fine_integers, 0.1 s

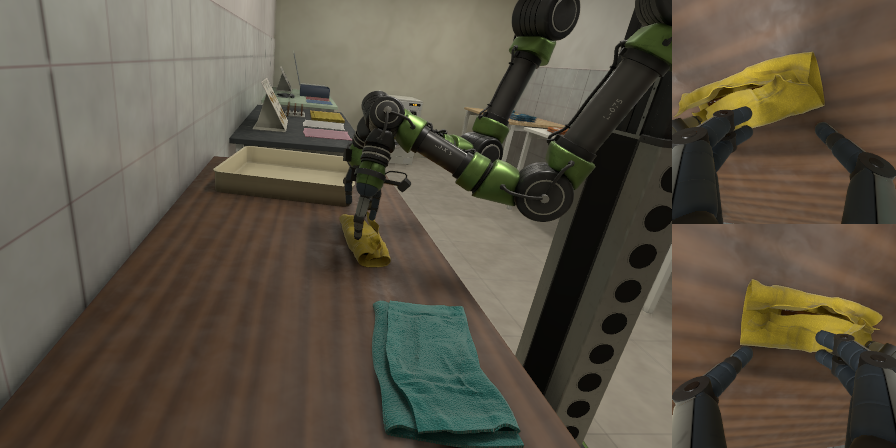R 524 -81 909, -1 20 -98, -37 91 20, 69, tips 0 -43 146, 12 42 147, -12 42 146. L 522 68 909, -1 -20 -98, 33 92 -20, 69, tips 0 44 145, 12 -43 146, -12 -42 146. Base. Camera 658 933 1249, -8 -92 -37, -99 4 10
52432,-8113,90877,-5794,30465,3191,6871,0,-4350,14552,1152,4234,14658,-1152,4228,14637,52238,6760,90858,5222,30535,-3181,6897,0,4366,14537,1151,-4257,14640,-1152,-4225,14643,0,0,0

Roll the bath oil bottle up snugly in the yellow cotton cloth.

52028,-7718,90909,-8580,29737,3108,6932,0,-4384,14552,1152,4282,14658,-1152,4275,14637,51845,6091,90890,8019,29843,-3018,6958,0,4400,14537,1152,-4304,14641,-1151,-4273,14643,-9,5,-1
